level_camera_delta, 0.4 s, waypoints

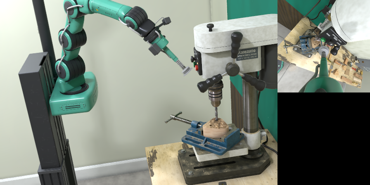R 104 659 1577, 61 78 -15, 53 -54 -65, 40. Camera 1094, -5 42 91, 99 12 0

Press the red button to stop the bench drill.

R528506492500500500500
